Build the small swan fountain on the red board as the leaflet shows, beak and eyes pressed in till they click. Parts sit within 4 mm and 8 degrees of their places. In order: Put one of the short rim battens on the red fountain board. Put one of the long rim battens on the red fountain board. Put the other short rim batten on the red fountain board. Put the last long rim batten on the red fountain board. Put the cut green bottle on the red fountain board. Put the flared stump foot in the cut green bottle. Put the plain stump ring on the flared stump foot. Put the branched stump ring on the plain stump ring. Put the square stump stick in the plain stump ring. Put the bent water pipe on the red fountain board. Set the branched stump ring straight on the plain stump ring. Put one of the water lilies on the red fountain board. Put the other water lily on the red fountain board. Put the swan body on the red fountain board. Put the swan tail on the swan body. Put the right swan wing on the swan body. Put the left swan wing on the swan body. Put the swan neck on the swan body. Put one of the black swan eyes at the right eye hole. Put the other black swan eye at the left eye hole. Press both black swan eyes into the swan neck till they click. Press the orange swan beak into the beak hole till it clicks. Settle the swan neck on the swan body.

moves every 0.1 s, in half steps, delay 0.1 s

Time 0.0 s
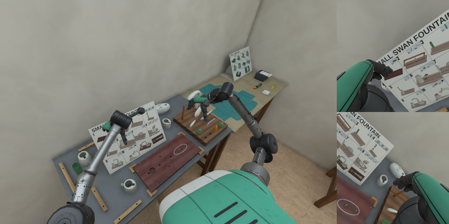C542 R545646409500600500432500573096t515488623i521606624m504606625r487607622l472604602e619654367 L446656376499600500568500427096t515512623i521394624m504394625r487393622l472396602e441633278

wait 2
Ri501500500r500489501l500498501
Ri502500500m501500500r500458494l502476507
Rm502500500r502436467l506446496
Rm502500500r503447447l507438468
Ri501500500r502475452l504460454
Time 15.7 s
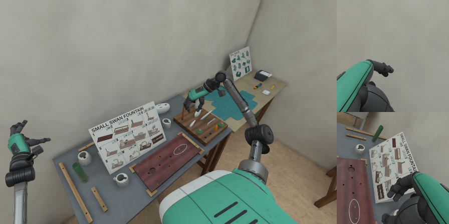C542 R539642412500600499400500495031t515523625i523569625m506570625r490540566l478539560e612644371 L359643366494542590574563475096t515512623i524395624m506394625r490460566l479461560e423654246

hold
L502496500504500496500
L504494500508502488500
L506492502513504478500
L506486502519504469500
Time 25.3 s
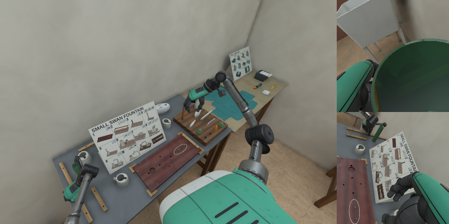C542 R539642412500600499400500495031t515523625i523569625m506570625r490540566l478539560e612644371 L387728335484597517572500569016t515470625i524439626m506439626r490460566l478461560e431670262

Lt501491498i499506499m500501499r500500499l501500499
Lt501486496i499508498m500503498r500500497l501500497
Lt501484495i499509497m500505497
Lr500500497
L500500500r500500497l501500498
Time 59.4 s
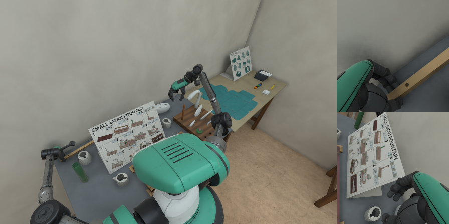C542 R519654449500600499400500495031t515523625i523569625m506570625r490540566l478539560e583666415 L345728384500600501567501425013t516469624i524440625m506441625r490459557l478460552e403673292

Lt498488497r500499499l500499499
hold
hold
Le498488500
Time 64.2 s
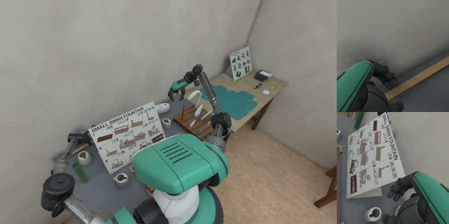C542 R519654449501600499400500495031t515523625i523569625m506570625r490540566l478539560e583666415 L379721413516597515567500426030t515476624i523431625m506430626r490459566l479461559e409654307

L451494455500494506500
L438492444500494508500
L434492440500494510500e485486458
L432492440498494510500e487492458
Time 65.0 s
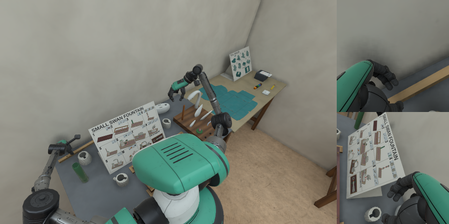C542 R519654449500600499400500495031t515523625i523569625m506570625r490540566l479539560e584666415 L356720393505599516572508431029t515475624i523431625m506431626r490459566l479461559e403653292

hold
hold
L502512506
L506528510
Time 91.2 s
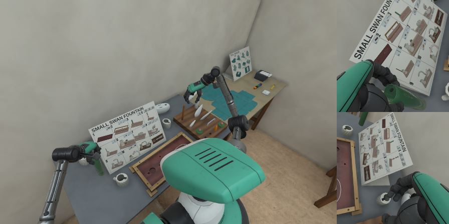C542 R543654445501600499400501495031t515523625i523569625m506570625r490540566l479539560e607666411 L420679358499600501490501401026t515477624i524436626m506435626r490459558l479460553e424657254

L604482517500534498500
L606488517498534500500e497486530
L606494517498534500500
L606500517500534498500
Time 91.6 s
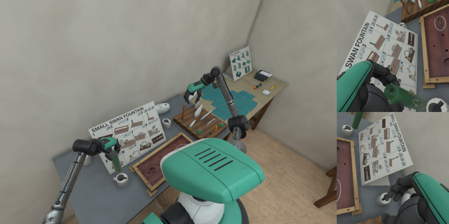C542 R542654445501600499400501495031t515523625i523569625m506570625r490540566l479539560e607666411 L443676362498600500465500406026t515477624i524436626m506435626r490458558l479459553e424655260

L606506517500534498500
L606512515500534498500
L604514515500532498500e501498552
L604516517500532498500e506494560
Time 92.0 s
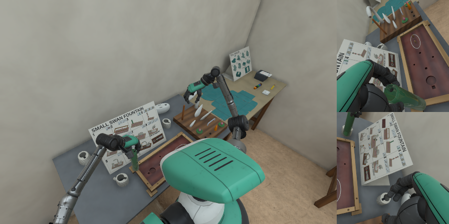C542 R543654445501600499400501495031t515523625i523569625m506570625r490540566l478539560e607666411 L466678365499600500442500419026t515476624i524436626m506435626r490458558l479459553e423654270

L602520517500532500500
L580530512502526500500
L542546505502514498500
L514544502
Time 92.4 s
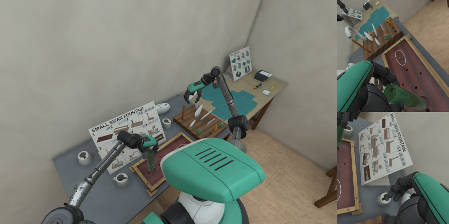C542 R543655445500600499400500495031t515523625i523569625m506570625r490540566l479539560e607666411 L486684369499600501426500433026t515476624i524435626m506435626r490458558l479459553e425654283

L502522500
L500504498500500500500
hold
hold
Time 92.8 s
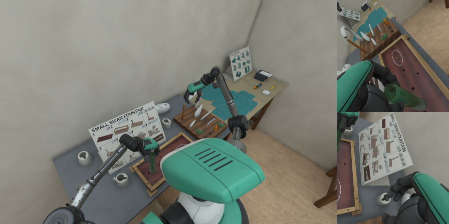C542 R542654445501600499400501495031t515523625i523569625m506570625r490540566l478539560e607666411 L486689369500600501426500433026t515476624i524435626m506435626r490458558l479459553e424657284

Lt501493499m500504499r500499499l501501500
hold
hold
Li499505498
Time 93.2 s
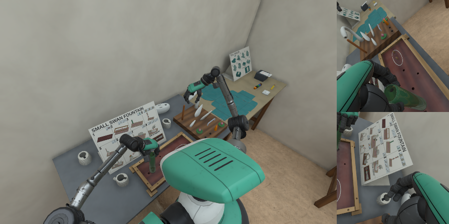C542 R543654445501600499400500495031t515523625i523569625m506570625r490540566l479539560e607666411 L486689369500600501426500433026t516477625i524436626m506436626r490458557l479460552e424657284

Ll501500501
hold
hold
hold
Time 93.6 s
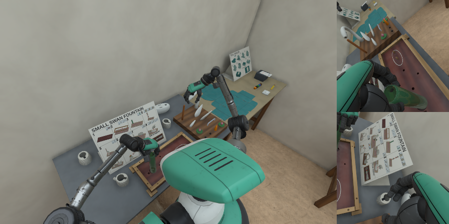C542 R543654445501600499400500495031t515523625i523569625m506570625r490540566l479539560e607666411 L486689369500600501426500433026t516477625i524436625m506436626r490458558l479460553e424657284

hold
L502500500502500502500
L502500502502500504500
L502498502504500506500
L502500500504500506500
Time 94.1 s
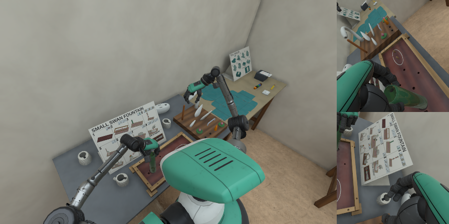C542 R543654445501600499400500495031t515523625i523569625m506570625r490540566l479539560e607666411 L486689369498600502426499433026t516477625i524436625m506436626r490458558l479460553e425657284

L502504500
L500508500
L500506500
hold
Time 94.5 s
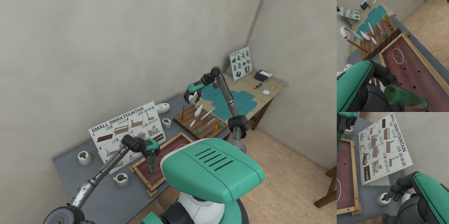C542 R543654445501600499400500495031t515523625i523569625m506570625r490540566l478539560e607666411 L487690369496600503426499433026t516477625i524436625m506436626r490458558l479460553e425657284

hold
L502502498
L502506498502500502500
L500510500
L500512500
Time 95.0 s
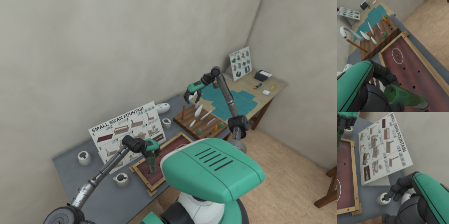C542 R543654445501600499400500495031t515523625i523569625m506570625r490540566l479539560e607666411 L487691369495600504426499433026t516477625i524436625m506436626r490458558l479460553e424657284

L500514498
L500512498
L500506500
hold
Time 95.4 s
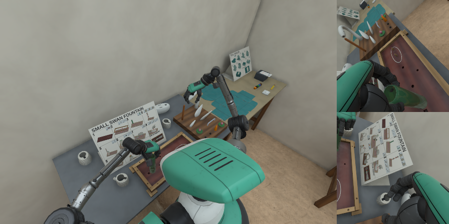C542 R543654445501600499400500495031t515523625i523569625m506570625r490540566l479539560e607666411 L487693369495600504426499433026t516477625i524436625m506436626r490458558l479460553e424659283

hold
Lt500496499i500502499m500502499
Lt500499500i500500501m500500501
Lt500501500i500499500m500499500
Lt500502500i500498500m500498500
Lt500502500i500498499m500498499
Lt500503500i500497500m500497500
Lt500507500i500490500m500489500r500502502l500501502
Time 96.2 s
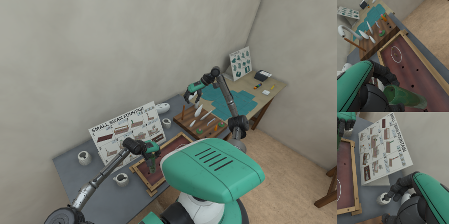C542 R543654445501600499400500495031t515523625i523569625m506570625r490540566l478539560e607666411 L487694369495600504426499433030t516480625i524434625m506434626r490458558l479460553e424659283

Lt500511500i500485501m500484500r500502503
Lt500515500i499482500m500481499r500503504l499500504
Lt500517500i499482500m500482499r500501506
Lt500516499i499484499m500484499l500500503
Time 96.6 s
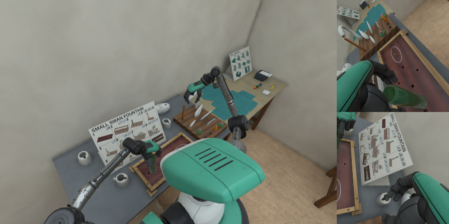C542 R543654445501600499400500495031t515523625i523569625m506570625r490540566l478539560e607666411 L487694369495600504426499433055t515490625i524420626m507419626r491460560l479461555e424659283

Lt500509500i500489500m500490500l501501502
Lt500503500l500500502
Lr500500501
Ll500500501
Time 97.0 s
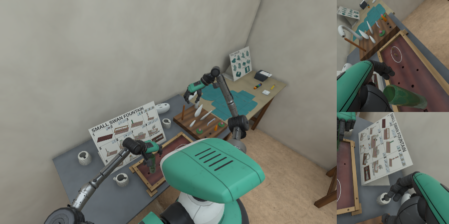C542 R543654445501600499400500495031t515523625i523569625m506570625r490540566l478539560e607666411 L487694369495600504426499433086t515504625i524403626m507403625r491460565l479461559e424659283

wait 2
L500498500
L500484500
L502460498e502478502
L502442498e504468504
L500434498
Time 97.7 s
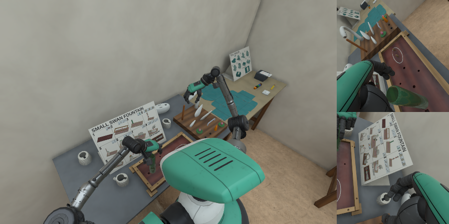C542 R542654445501600499400501495031t515523625i523569625m506570625r490540566l479539560e607666411 L487690369495600504426499433085t515504625i524403626m507403625r491460566l479461560e424657284

L482432502498494496500
L454434511498484492500
L430436518500478490500
L419440522500474490500
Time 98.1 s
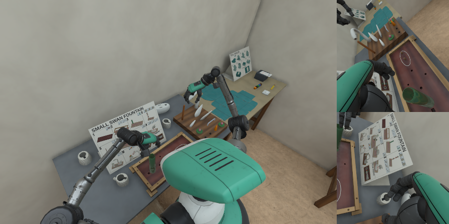C542 R543654445500600499400500495031t515523625i523569625m506570625r490540566l478539560e607666411 L482675370497600503430501429085t515504625i524403626m507403625r491460566l479461560e425652283

L413444524500472490500e500486486
L413446524500472488500e502480490
L413446524502472488500
L413444524502472490500
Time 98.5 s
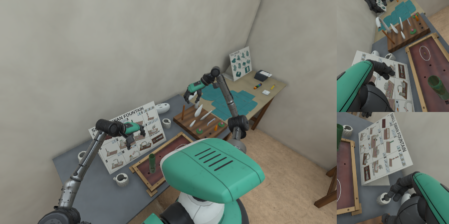C542 R543654445501600499400500495031t515523625i523569625m506570625r490540566l478539560e607666411 L464663375506600504446506416085t515504625i524403626m507403625r491460566l479461560e425649280

L413444522500472490500
L413448522500472488500
L411454522500470488500
L407462523500468488500e508482518
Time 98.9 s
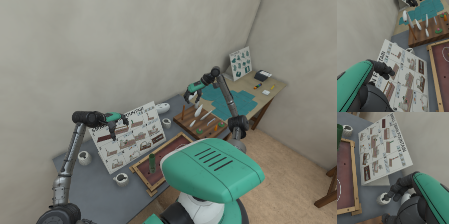C542 R543654445501600499400500495031t515523625i523569625m506570625r490540566l479539560e607666411 L445651380514599506465510407085t515504625i524403626m507403625r491460566l479461560e426646282

L407476521502468488500e506484514
L410490518502466488500e504492512
L414508514500466486500e502502506
L420524510500466486500
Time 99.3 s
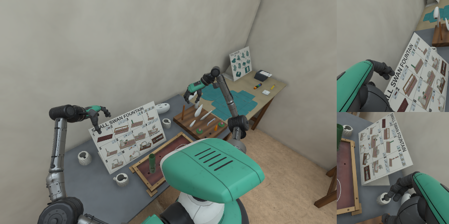C542 R543654445501600499400501495031t515523625i523569625m506570625r490540566l479539560e607666411 L425645385522597510490513401085t515504625i524403626m507403625r491460566l479461560e428643286

L424540508502466486500
L428554504502466488500
L432568500500466488500
L438582498500468486500
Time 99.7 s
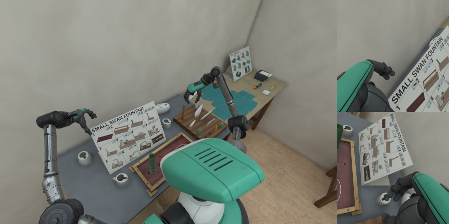C542 R543654445501600499400500495031t515523625i523569625m506570625r490540566l479539560e607666411 L409653387530594517517513402085t515504625i524403626m507403625r491460566l479461560e426647285

L444590496500470486500e489536474
L450592495500470488500e491534472
L452592493502470490500e491534474
L452594493502472488500
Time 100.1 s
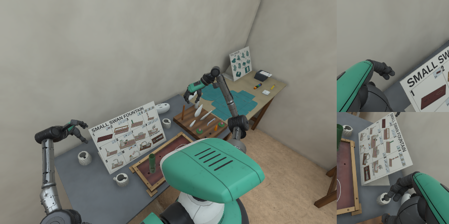C542 R542654445500600499400500495031t515523625i523569625m506570625r490540566l479539560e607666411 L396671387535591524540509409085t515504625i524403626m507403625r491460566l479461560e424654280

L454592493500472488500
L452594493500470488500
L454594495500472488500
L456592495500474490500
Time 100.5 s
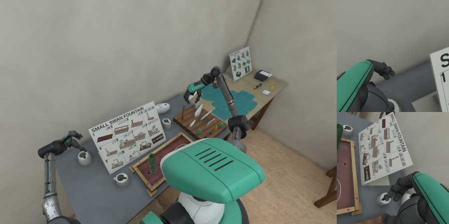C542 R543654445501600499400500495031t515523625i523569625m506570625r490540566l478539560e607666411 L386692386537587532560504420085t515504625i524403626m507403625r491460566l479461560e423662278

L468584497500478492500e502526504
L482572496e502520502
L494548498502496500500
L500522498
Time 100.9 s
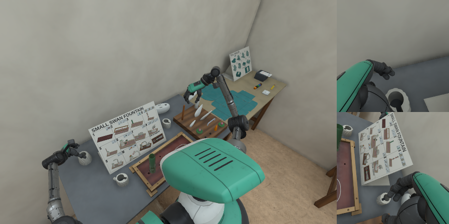C542 R542654445501600499400501495031t515523625i523569625m506570625r490540566l479539560e607666411 L378710386537585538571500429085t515504625i524403626m507403625r491460566l479461560e424669279

hold
L500496500
hold
hold
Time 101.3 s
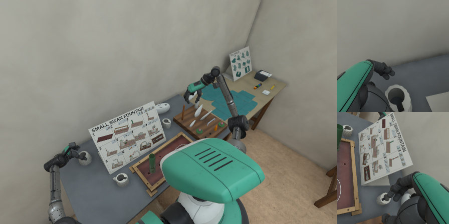C542 R543654445501600499400500495031t515523625i523569625m506570625r490540566l479539560e607666411 L378713385537585538571501430085t515504625i524403626m507403625r491460566l479461560e424670278

L502516500500498500500
L504532502
L504540500
L502534500
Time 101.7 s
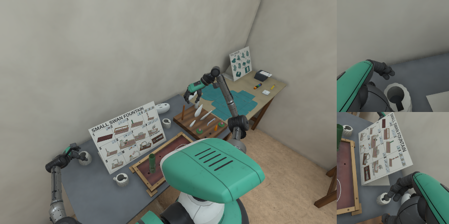C542 R543654445501600499400500495031t515523625i523569625m506570625r490540566l479539560e607666411 L379717386537585539572501431085t515504625i524403626m507403625r491460566l479461560e424672279

L502520500
hold
hold
hold
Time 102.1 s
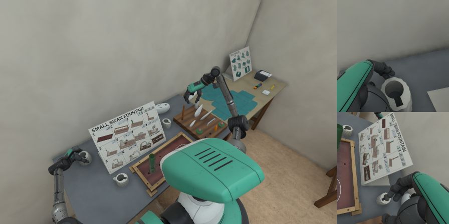C542 R543654445501600499400500495031t515523625i523569625m506570625r490540566l479539560e607666411 L379721386537585539572501431085t515504625i524403626m507403625r491460566l479461560e424674279

Lt500496500i500504500m500505500
hold
Lm500505500
Lt499497500i500503500m500505500
Lt499497500i500504500m500505500
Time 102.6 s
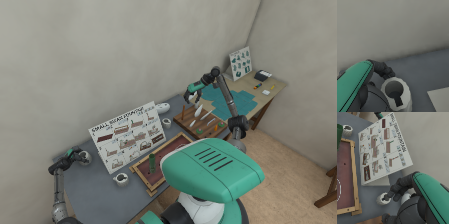C542 R543654445501600499400500495031t515523625i523569625m506570625r490540566l479539560e607666411 L379721386536585539572501431077t516500625i524407626m507408625r491460566l479461560e424674279

Lm500505500
Lt500497500i500503500m500505500
L500500500i500504500m500500499
Lt500501500m500499500
Lt500502500i500504500
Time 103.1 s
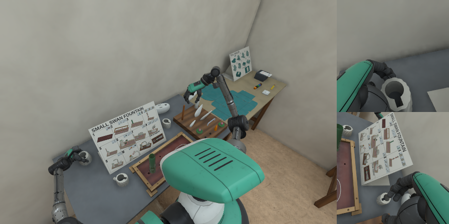C542 R543654445501600499400501495031t515523625i523569625m506570625r490540566l479539560e607666411 L379721386536585539572501431070t515497625i524412626m506412625r491460566l479461560e424674279

Li500504500
hold
Lt500498500i500500499m500502500
Lt501492501i500502500m500504500r499499498l500500498
Lt501487500i500504500m500506499r500500497l501500497
Li499505500m500506499
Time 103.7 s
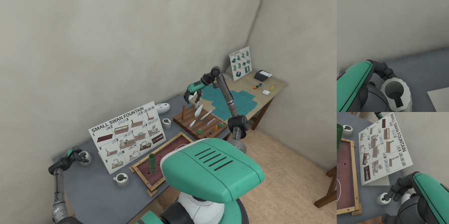C542 R543654445501600499400500495031t515523625i523569625m506570625r490540566l478539560e607666411 L379722386537585539572501431068t515497625i524415625m506413626r490460565l479461559e424674279

L500498500t500488500i499506500m500506499r500500497l501499497
L500496500t500488500i499507500m500507499r500500497
L500478500i500507500m500508499l500500498
L500452500r500500497l500500498
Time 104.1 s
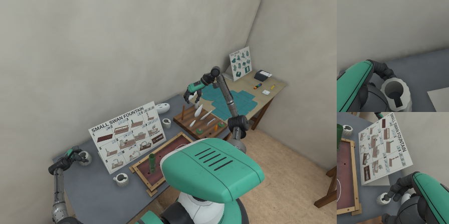C542 R542655445501600499400501495031t515523625i523569625m506570625r490540566l479539560e607666411 L379721386537585539572501431066t514496625i524416626m506413625r490460561l479460555e424674279

L500426500l500500498
L500408498e496458496
L500396498r500499498l500499498e496452500
L502392500
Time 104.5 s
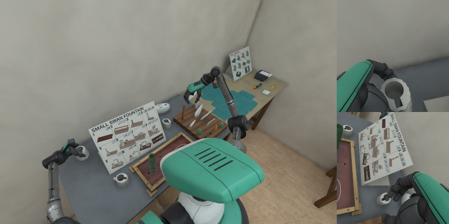C542 R542654445501600499400500495031t515523625i523569625m506570625r490540566l479539560e607666411 L379704386536585539572501431065t514496625i524417626m507414625r490460559l479460553e423668278

L502392500
L500390500t501487500r499499499l500499499
L500390500
L500390500e509450524
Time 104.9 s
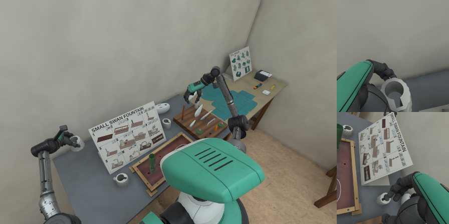C542 R542655445501600499400501495031t515523625i523569625m506570625r490540566l478539560e607666411 L379681386536585539572501431065t514496625i524417626m507414625r490459557l478459552e424659279

L502392500t502487500r500499499e511446530
L502392500e515448536
L512394500500506500500e521450535
L530400495500514500500
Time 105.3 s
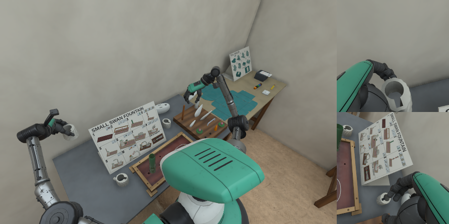C542 R543654445501600499400501495031t515523625i523569625m506570625r490540566l478539560e607666411 L379658386537585538572501430065t515496625i524417626m507414625r490458556l478458551e426648285

L552422493500524500500
L570456490500532500500
L578482488500536500500
L580496486500536500500
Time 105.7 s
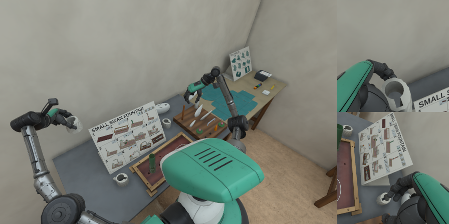C542 R543654445500600499400500495031t515523625i523569625m506570625r490540566l479539560e607666411 L392644384543585531557501418065t515496625i524417626m507414625r490458556l478458551e429641288

L580500488500538500500
L582500488500538500500
L584502488500538498500e494508492
L584506490498538498500e498508494
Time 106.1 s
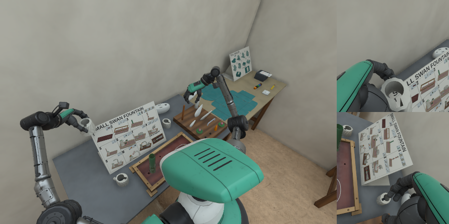C542 R542654445501600499400501495031t515523625i523569625m506570625r490540566l479539560e607667411 L410644381549585518532501405065t515496625i524417626m507414625r490458556l478458551e427644284

L582510488498538500500e498510496
L582514488500538500500e496514498
L584514490500538498500e498516502
L584522490500538498500e496518508
